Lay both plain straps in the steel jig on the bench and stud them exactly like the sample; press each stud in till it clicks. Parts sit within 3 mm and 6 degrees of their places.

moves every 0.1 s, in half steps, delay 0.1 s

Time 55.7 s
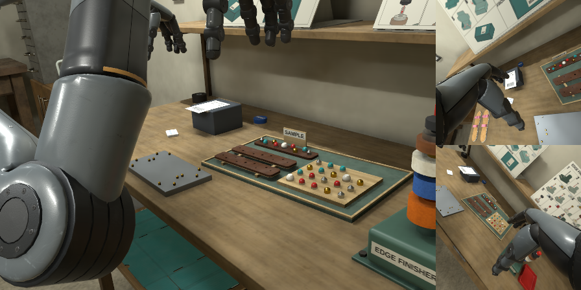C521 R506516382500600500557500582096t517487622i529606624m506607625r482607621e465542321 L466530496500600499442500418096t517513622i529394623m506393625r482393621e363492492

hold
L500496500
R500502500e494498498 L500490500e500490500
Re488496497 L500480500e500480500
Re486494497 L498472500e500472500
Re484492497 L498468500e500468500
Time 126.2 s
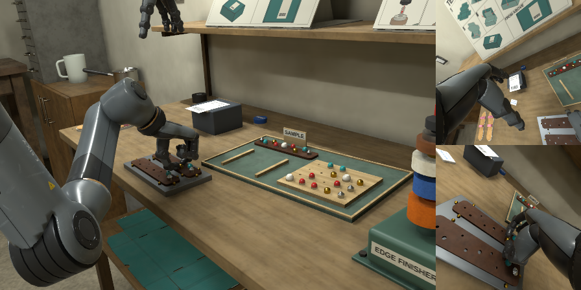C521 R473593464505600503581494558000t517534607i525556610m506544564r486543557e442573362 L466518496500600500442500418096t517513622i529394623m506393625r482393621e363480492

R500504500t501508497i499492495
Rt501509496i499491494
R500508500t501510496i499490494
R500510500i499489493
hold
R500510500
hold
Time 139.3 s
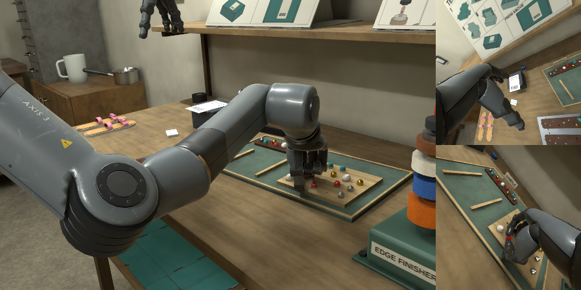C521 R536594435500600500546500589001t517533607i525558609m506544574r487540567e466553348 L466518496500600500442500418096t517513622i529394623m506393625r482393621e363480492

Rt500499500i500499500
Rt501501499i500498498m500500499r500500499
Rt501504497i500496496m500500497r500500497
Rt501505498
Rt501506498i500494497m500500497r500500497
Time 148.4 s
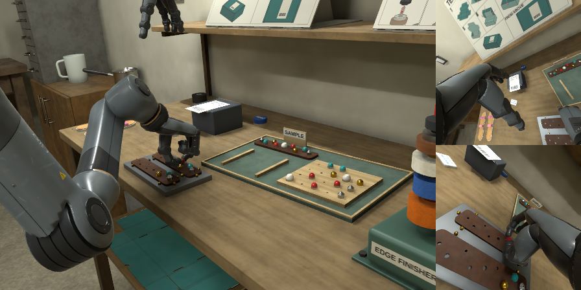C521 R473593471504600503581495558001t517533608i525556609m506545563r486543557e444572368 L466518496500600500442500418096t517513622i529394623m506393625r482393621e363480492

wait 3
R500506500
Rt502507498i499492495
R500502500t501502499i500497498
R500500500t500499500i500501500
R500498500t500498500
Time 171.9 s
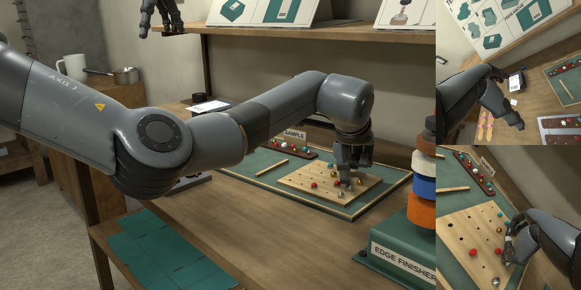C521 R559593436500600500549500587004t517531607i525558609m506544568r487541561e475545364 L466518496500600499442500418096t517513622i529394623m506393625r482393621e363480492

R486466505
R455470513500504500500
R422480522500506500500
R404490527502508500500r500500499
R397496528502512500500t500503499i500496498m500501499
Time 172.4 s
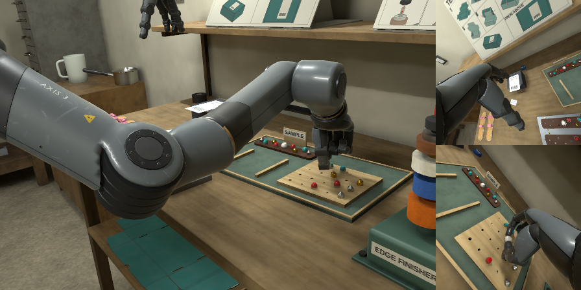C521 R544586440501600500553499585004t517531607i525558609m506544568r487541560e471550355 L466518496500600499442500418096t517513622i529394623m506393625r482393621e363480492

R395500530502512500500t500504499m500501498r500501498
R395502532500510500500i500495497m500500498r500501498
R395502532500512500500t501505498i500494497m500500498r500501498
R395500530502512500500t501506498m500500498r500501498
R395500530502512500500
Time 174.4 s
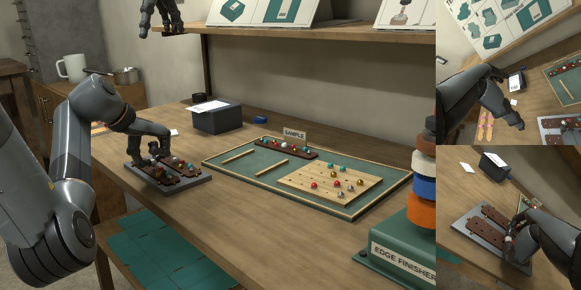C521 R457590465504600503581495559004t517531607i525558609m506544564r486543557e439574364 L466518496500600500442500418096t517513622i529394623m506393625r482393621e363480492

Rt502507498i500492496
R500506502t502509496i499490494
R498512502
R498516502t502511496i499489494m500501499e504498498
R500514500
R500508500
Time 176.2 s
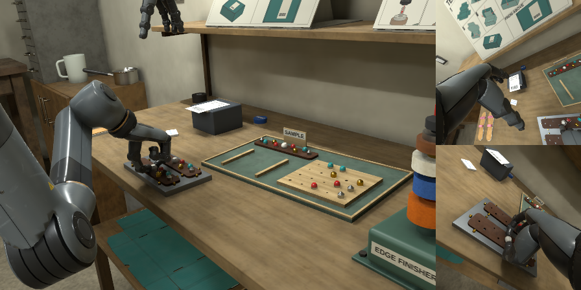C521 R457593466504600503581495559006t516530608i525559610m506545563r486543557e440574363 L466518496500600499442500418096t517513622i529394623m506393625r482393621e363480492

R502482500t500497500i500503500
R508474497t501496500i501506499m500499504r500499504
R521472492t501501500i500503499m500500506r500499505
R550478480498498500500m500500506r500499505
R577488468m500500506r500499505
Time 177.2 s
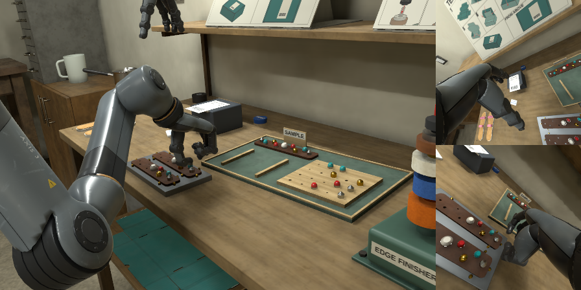C521 R487587453503600502579497562008t517529607i526564609m506544574r487540567e449568352 L466518496500600499442500418096t517513622i529394623m506393625r482393621e363480492

R589500461
R589500461500498500500
R589498461500496502500
R589498461
R589500463500498500500
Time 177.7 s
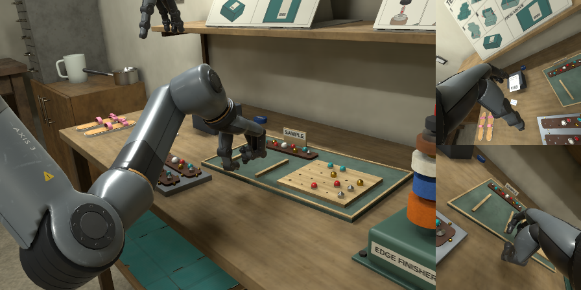C521 R512586442501600501576499565008t517529607i526564609m506544575r487540567e455563347 L466518496500600500442500418096t517513622i529394623m506393625r482393621e363480492

R589500463500498500500
R589500461498498500500
R589500461498498500500
R585504463500496500500
R564512473
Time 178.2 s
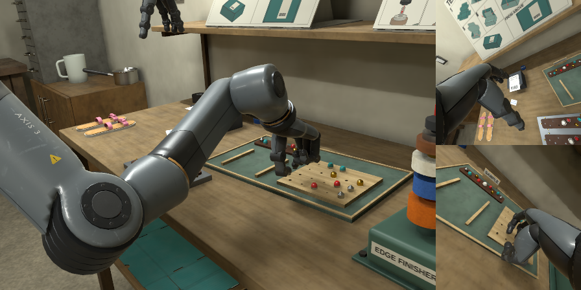C521 R534587433500600500575500566008t517529607i526564609m506544575r487540567e461557346 L466518496500600500442500418096t517513622i529394623m506393625r482393621e363480492

R537518483
R517512491
R504504498
hold
hold
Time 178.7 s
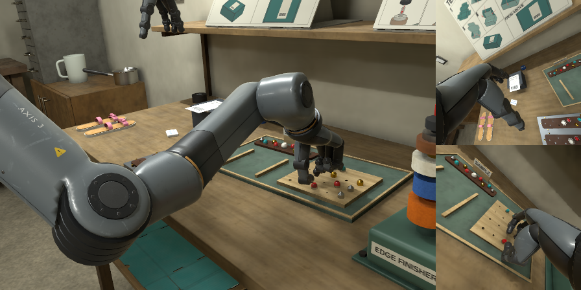C521 R541590430500600500574500567008t517529607i526564609m506544575r487540567e463555347 L466518496500600500442500418096t517513622i529394623m506393625r482393621e363480492

R500516500
R500528500t500502500i500497500
R500524500t500504500i500495500
R500512500i500495500
Ri500495500
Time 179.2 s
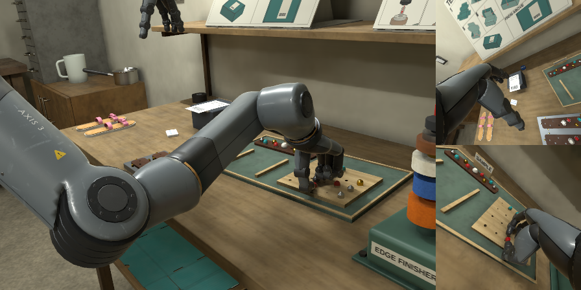C521 R542594430500600500574500567004t517531608i525560609m506544575r487540567e463556348 L466518496500600500442500418096t517513622i529394623m506393625r482393621e363480492

Rt500502500i500495500
R500500500t500502500i500495500
Rt500499499i500499499
Rt501502498i500498497m500500498r500500498
Rt501505497i500496496m500500497r500500497
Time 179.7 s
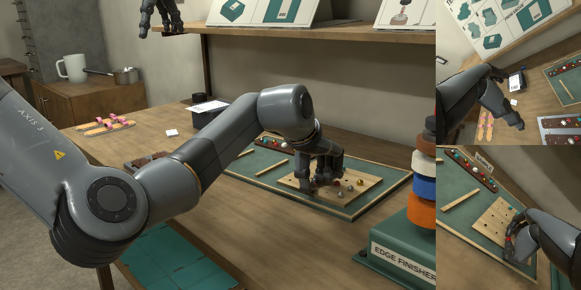C521 R542594430500600500574499567001t517532607i525556609m506544575r487540566e462557348 L466518496500600500442500418096t517513622i529394623m506393625r482393621e363480492

Rm500500497r500500497
Rt501505499i500494498m500500497r500500497
Rm500500497r500500497
Rm500500497r500500497
R498498500t501506498m500500497r500500497
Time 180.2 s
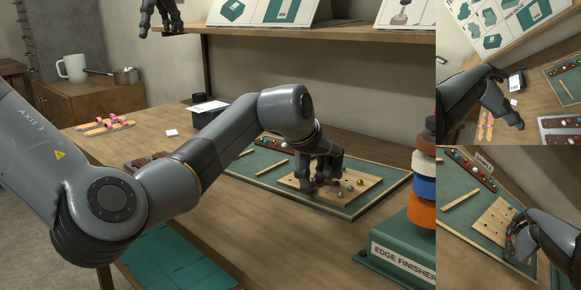C521 R542594430500600500574499567000t517533607i525556609m506544569r487541561e462557348 L466518496500600500442500418096t517513622i529394623m506393625r482393621e363480492

R498492500
R500484500t501505498m500500497r500501497
R496472502
R487466507i500493496m500500497
R460470523r500501499e500498496
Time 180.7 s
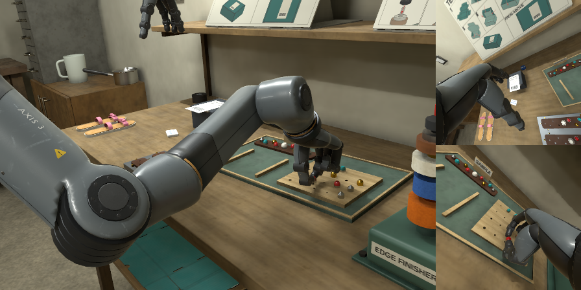C521 R541590430500600501574499567000t517534607i525556610m506544566r487541558e463556347 L466518496500600500442500418096t517513622i529394623m506393625r482393621e363480492

R433480541500502500500
R416490552500504500500
R414496553
R414500553500502498500m500501499
R412502553500504498500
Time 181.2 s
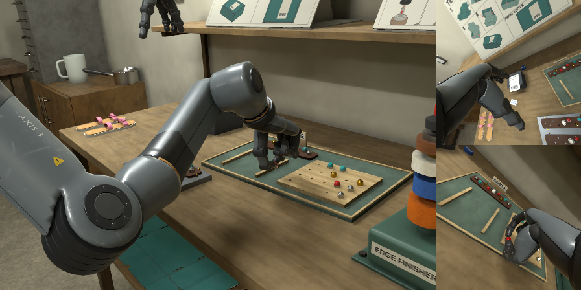C521 R521586442501600501576499565000t517533607i525556609m506544564r486542557e460559348 L466518496500600499442500418096t517513622i529394623m506393625r482393621e363480492

R412500553502504500500
R414498553502504500500
R414500553
R414500553500502500500
R412500553500504500500
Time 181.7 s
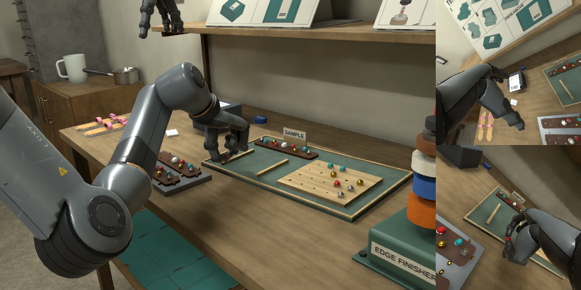C521 R495587458502600501578497562001t517533607i525556609m506545563r486542557e453567358 L466518496500600500442500418096t517513622i529394623m506393625r482393621e363480492

R412498553502504498500e485514541
R414500551
R416502552500502500500
R418504550500504500500
R426506544
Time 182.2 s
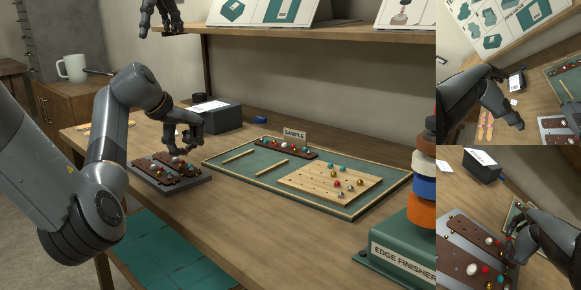C521 R472587472504600502580496559001t517533607i525556609m506545563r486542557e447571371 L466518496500600500442500418096t517513622i529394623m506393625r482393621e363480492

R449516530502502500500
R473520516502502500500
R490516505
R498506500500500500500
hold
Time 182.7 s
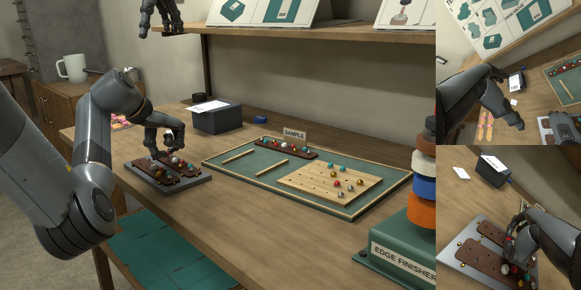C521 R464590477504600503581495558001t517533607i525556609m506545563r486542557e444572375 L466518496500600500442500418096t517513622i529394623m506393625r482393621e363480492

hold
R498504500t501506498i499492495
R498508502t501509497i499490494
R498512502i499490493
R498514500t502510496i499489493
hold
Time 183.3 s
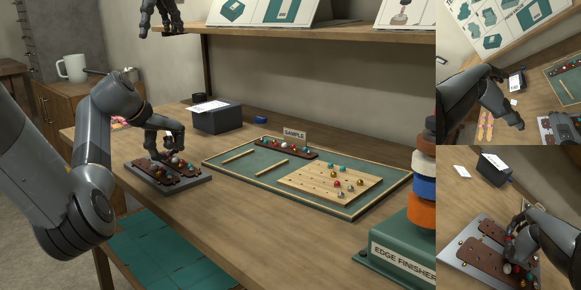C521 R464592477504600503581495558001t516533607i525556609m506545563r486542557e443572374 L466518496500600500442500418096t517513622i529394623m506393625r482393621e363480492

Rt502509497i499490494
R500500500t502506498i499493496r500501499
Rt502505498i500494496
R500502500
R500506500
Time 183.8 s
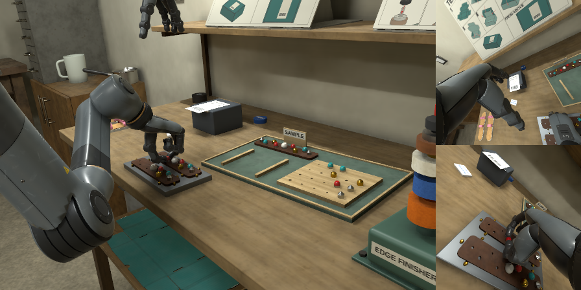C521 R464593477504600503581495558001t517533608i525556610m506545563r486543556e443572374 L466518496500600500442500418096t517513622i529394623m506393625r482393621e363480492

R500510500
Rt502506498i500493496
Rt502507498i500492496
Rt502508497i499491495
Rt502509497i499490495
Rt502507498i500492496
R500504500t501502499i500497498
R500500500t500499500i500501500
R500498500t500498500i500502500
R500496500t500498500i500502500
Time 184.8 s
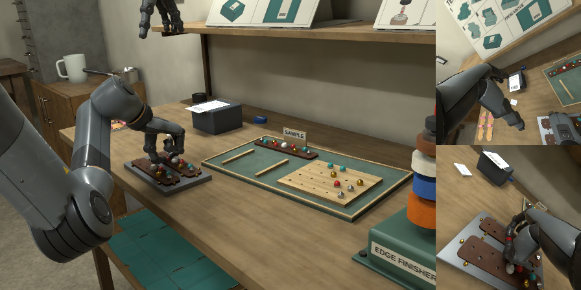C521 R464593477504600503581495558002t517532607i525556609m506545563r486543556e443572374 L466518496500600499442500418096t517513622i529394623m506393625r482393621e363480492

R500490500t500497500i500503500
R500482500t500496500i500506500m500500502r500499502
R508474497t500498500m500499506r500498506e514494503
R521470490500498500500m500498507r500497506
R550478474m500499507r500498506
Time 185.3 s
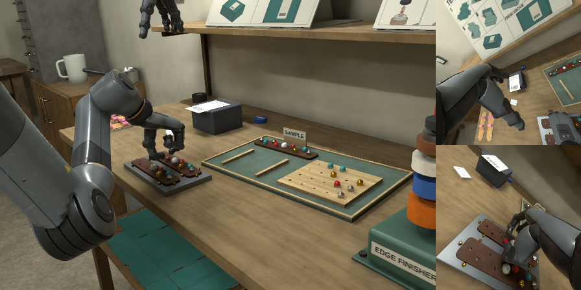C521 R465589477504600503581495558009t517528607i525563609m506544567r487541560e446571374 L466518496500600499442500418096t517513622i529394623m506393625r482393621e363480492

R578488458498498500500m500500505r500499505
R592494449498496502500m500501504
R596498449500496502500t501500500
R596500449r500500501
R596500449498498500500e528478456
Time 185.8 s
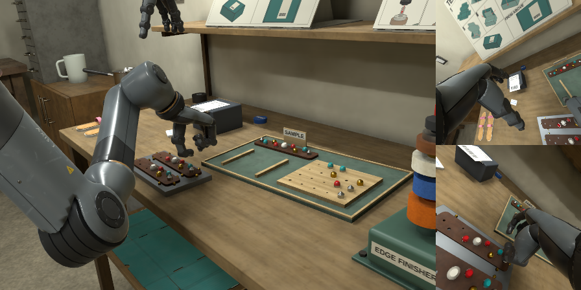C521 R487587465503600502579496561009t517529607i525563609m506544574r487540566e452568363 L466518496500600500442500418096t517513622i529394623m506393625r482393621e363480492

R596500449498496500500e529474458
R596500447500496500500
R596500447500498500500
R594500449500498502500
R594498449500496502500
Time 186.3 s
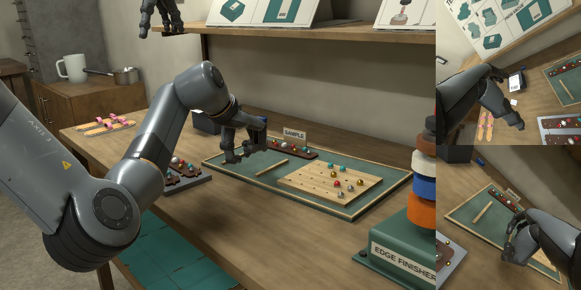C521 R514587451502600501577498563009t518528607i525563609m506544575r487540566e459561354 L466518496500600500442500418096t517513622i529394623m506393625r482393621e363480492

R596498449
R596500449498498500500
R596500449498498500500
R596500449500498500500
R590504451500498500500
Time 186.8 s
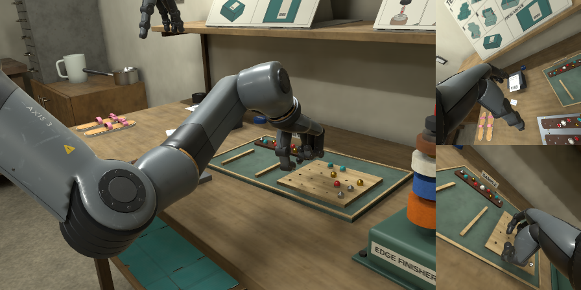C521 R538587438500600500576500565009t518528607i525563609m506544575r487540566e465555352 L466518496500600500442500418096t517513622i529394623m506393625r482393621e363480492

R565512463
R538518479500498498500
R515514491
R502504498
hold
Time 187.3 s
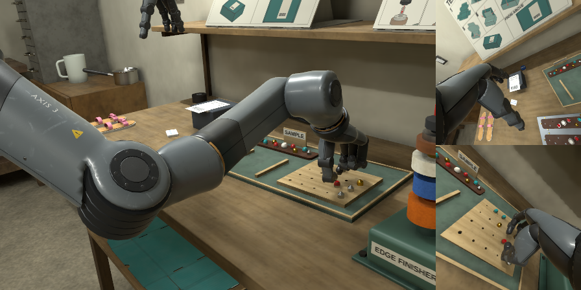C521 R553590430500600500574500567009t518528607i525563609m506544575r487540566e469551353 L466518496500600500442500418096t517513622i529394623m506393625r482393621e363480492

hold
R500500500
hold
R500508500
R500522500
R500526500t500505500i500495500
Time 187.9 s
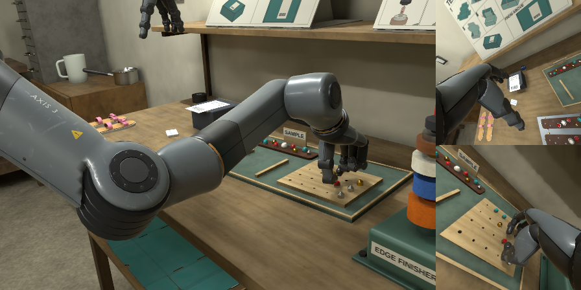C521 R553592430500600500574499567009t518528607i525563609m506544575r487540566e468552353 L466518496500600500442500418096t517513622i529394623m506393625r482393621e363480492

R500516500
R500506500i500495500
R498502500t500502500i500495500
Rt500497500i500495500
Rt500498500i500499499
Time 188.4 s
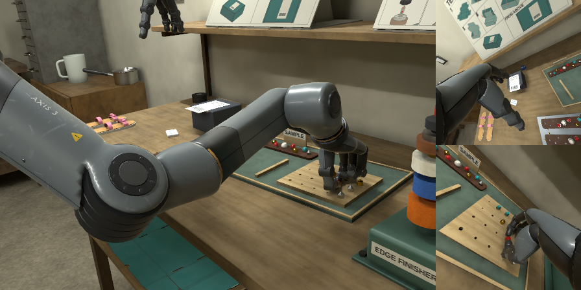C521 R553594430501600500574499567001t517532608i525556610m506544575r487540566e468553353 L466518496500600500442500418096t517513622i529394623m506393625r482393621e363480492

Rt500502499i500498498m500500499r500500499
Rt501505498i500496497m500500497r500500497
hold
Rt500505498i499494497m500500497r500500497
Rt500504499m500500497r500500497
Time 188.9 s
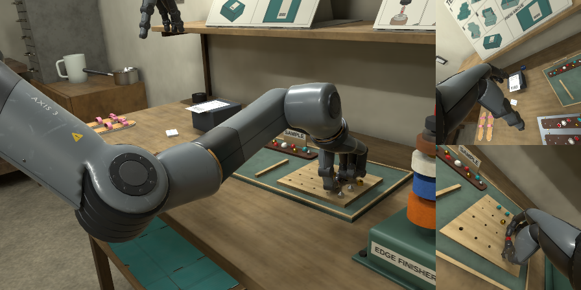C521 R553594430500600500574499567001t517533607i525556609m506544571r487540563e468553354 L466518496500600499442500418096t517513622i529394623m506393625r482393621e363480492

Rm500500497r500500497
Rt501503499i500495497m500500497r500500497
R500494498t501502500i500497498m500500497
R500488498r500501499
R498478500r500502500
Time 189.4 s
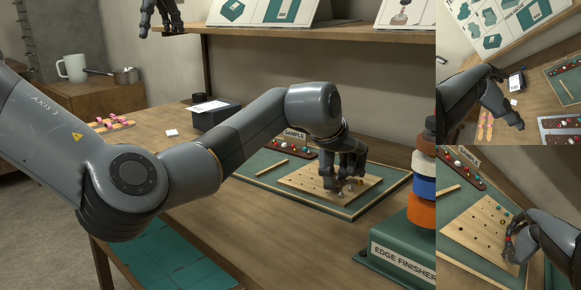C521 R553593430500600500574499567001t517532607i525556609m506544567r487540559e468552353 L466518496500600499442500418096t517513622i529394623m506393625r482393621e363480492

R492468503
R471466512
R440476523
R413486533500502500500i500496498m500500501
R401494538
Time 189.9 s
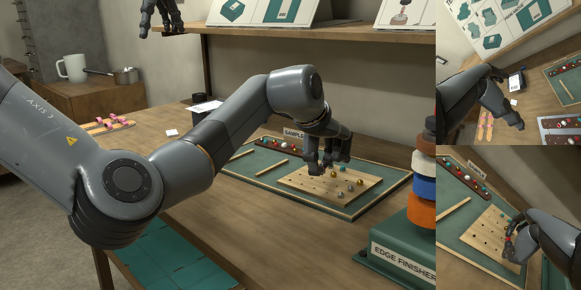C521 R541587434501600501575499566001t517532607i525556609m506544567r487542560e465555350 L466518496500600499442500418096t517513622i529394623m506393625r482393621e363480492

R399498540500502500500t501504499i500495498m500500499r500500499
R399500540500502500500t501505498i500495497m500500498r500500498
R397500540500504500500i500494497m500500497r500501498e474524498
R397500540t501506497m500501498r500501498
R399500538502502500500t501506498
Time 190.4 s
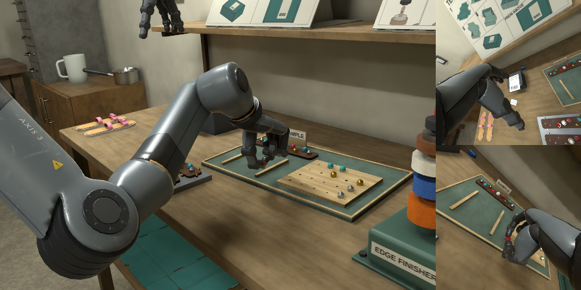C521 R513586445502600501577498564001t517533607i525556609m506545564r486543557e457562349 L466518496500600499442500418096t517513622i529394623m506393625r482393621e363480492

R399500540502502500500
R397500540500502500500i500494496
R397500540500502500500
R399500540500502500500
R399500540500504500500
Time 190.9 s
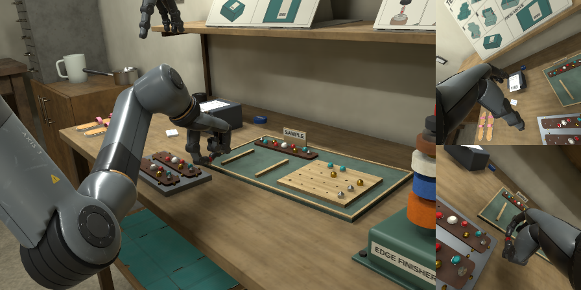C521 R485586456503600502578497562001t517533607i525556609m506545564r486543557e449569355 L466518496500600500442500418096t517513622i529394623m506393625r482393621e363480492

R397500538e477516536
R397500538502502500500e477514538
R403500537502502498500e475516540
R413506533500502500500e475514540
R432512527500502500500
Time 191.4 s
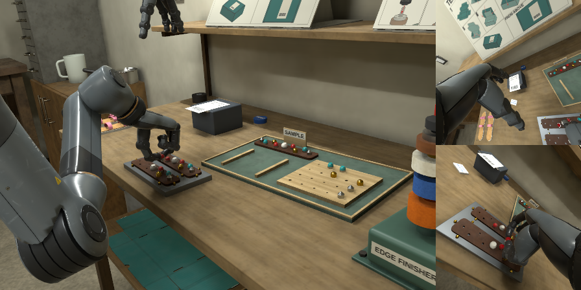C521 R458587466504600503580495560001t517533607i525556609m506545564r486543557e442573366 L466518496500600500442500418096t517513622i529394623m506393625r482393621e363480492

R459520515500502500500
R481518507
R494510502t501504498m500500499
Rt501502499i500496497
R500500500i500497498m500499501r500499501
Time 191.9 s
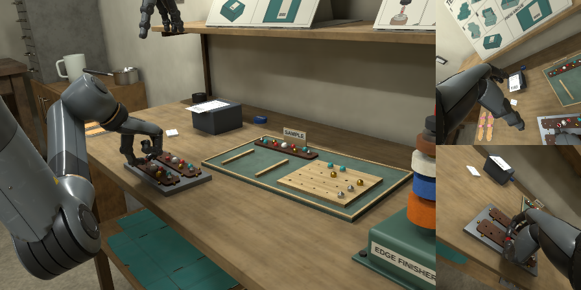C521 R452590468504600503581495559001t517532607i525555609m506545563r486543557e440574367 L466518496500600500442500418096t517513622i529394623m506393625r482393621e363480492

Rm500499503r500499502
R500502502t501504499i500496498
R498506502m500500501
R498512502t500505499i499495497m500501499r500501499
R498514502
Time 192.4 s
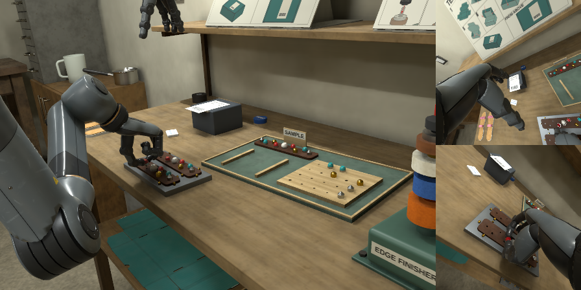C521 R452592469504600503581495559001t517533607i525556609m506545566r487542558e440574367 L466518496500600500442500418096t517513622i529394623m506393625r482393621e363480492

R498512500m500500498
R500506500r500500499
Rm500500499
hold
hold
R500506500
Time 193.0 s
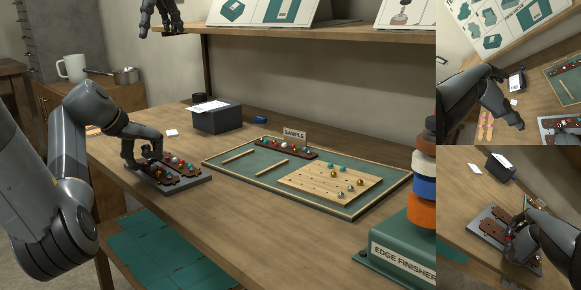C521 R452593469504600503581495559001t517533608i525556609m506545564r486543557e439574367 L466518496500600500442500418096t517513622i529394623m506393625r482393621e363480492

R500510500
R500510498t502505498i500494497
Rt502506498i499493497
R500508500t502507497i499492496
Rt502508497i499491495
Rt502507497i500493496
R500504500t501502499i500498499
R500500500t500499500i500501500
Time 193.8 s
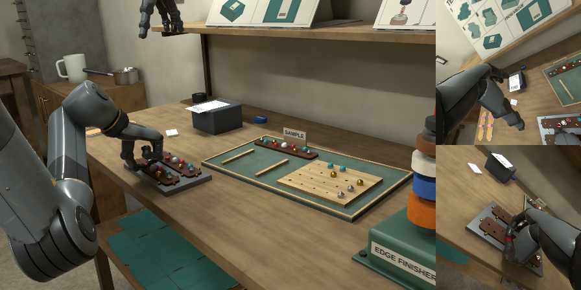C521 R452594469504600503581495559001t517532607i525555609m506545564r486543557e439574367 L466518496500600500442500418096t517513622i529394623m506393625r482393621e363480492

R500498500i500502500
R500496500t500498500i500502500
R500490500t500497500i500503500
R502482500t500495500i500506500m500500502r500499501
R508474499500498500500t500498500m500499505r500499505
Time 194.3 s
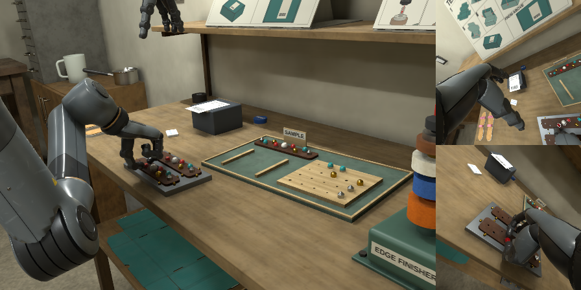C521 R452591469504600503581495559007t517529607i525560609m506545564r486542557e439574367 L466518496500600500442500418096t517513622i529394623m506393625r482393621e363480492

R520470496500494500500t500501500m500498507r500499505
R553476486500492500500t501502500m500499507r500499505
R584488476500490500500m500500506r500499505e539482467
R596496473500490502500r500499504e541478461
R599498472498490502500
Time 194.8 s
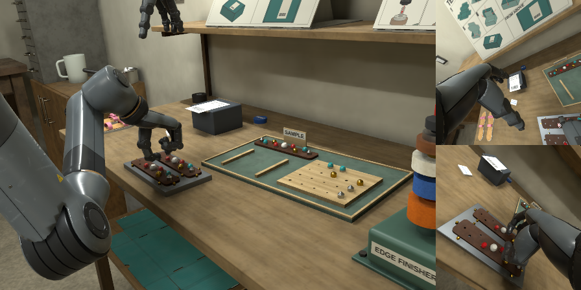C521 R469587465503600503576496565007t517529607i525563609m506543574r487540565e447571362 L466518496500600500442500418096t517513622i529394623m506393625r482393621e363480492

R599500472498488500500r500500501
R596500473500490500500r500500501
R596498473500490500500
R598500474500490500500
R598500474500490500500m500500501
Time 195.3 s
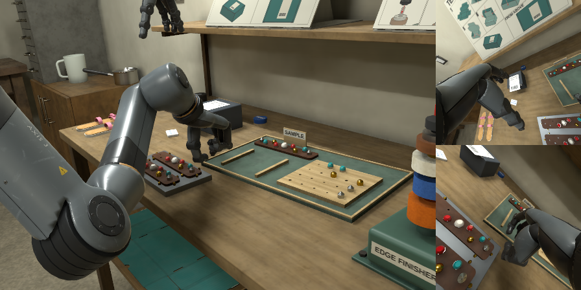C521 R493586458502600502569497572007t517529607i525563609m506544574r487540567e454566355 L466518496501600499442500418096t517513622i529394623m506393625r482393621e363480492

R596500473500490500500
R596500473500490500500
R598498474500490500500
R599498472498490500500
R597500471498490500500
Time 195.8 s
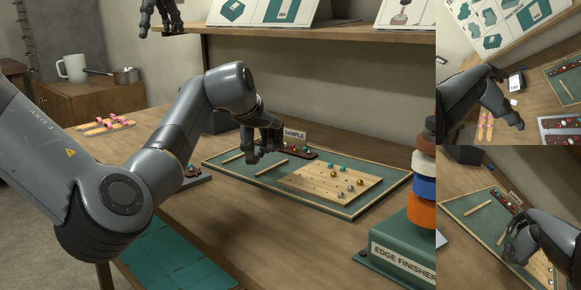C521 R522587450501600501561499579007t517530607i525563609m506544575r487540567e464556353 L466518496500600500442500418096t517513622i529394623m506393625r482393621e363480492

R596500473500490500500
R596500473500490500500
R596500473500490500500
R594502473500490500500
R570512479498492500500
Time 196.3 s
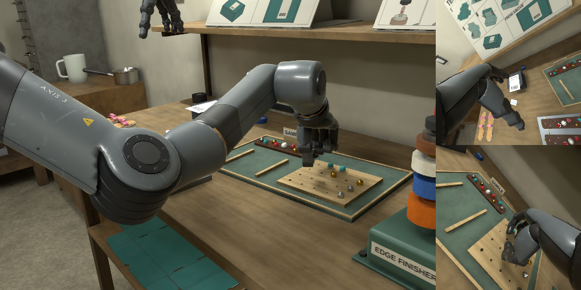C521 R549587443500600500552500585007t517530607i525563609m506544575r487540567e473547359 L466518496500600500442500418096t517513622i529394623m506393625r482393621e363480492

R541518489500494498500
R516514495500496498500
hold
hold
hold
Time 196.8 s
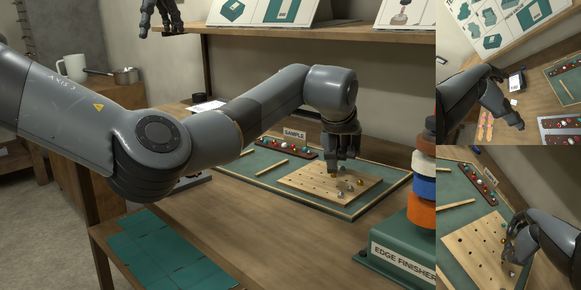C521 R554590441500600500550500587007t517530607i525563609m506544575r487540567e475545362 L466518496500600500442500418096t517513622i529394623m506393625r482393621e363480492

hold
hold
R500514502
R498528502t500502500i500497500
R498524502t500504500i500495500
R500512498
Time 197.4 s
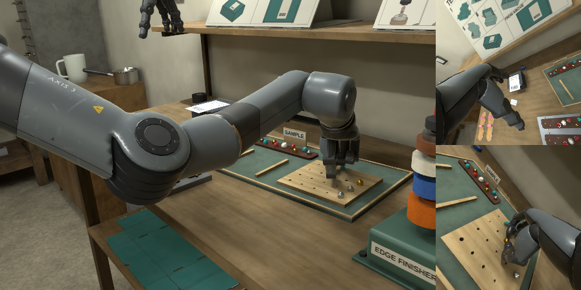C521 R554594441500600500550500587004t517531607i525560609m506544575r487540567e474546363 L466518496500600500442500418096t517513622i529394623m506393625r482393621e363480492

Rt500503500i500495500
R500500500i500495500
Rt500498500i500499500
Rt500500499i500499498m500500499r500500499
Rt501503498i500497497m500500497r500500497
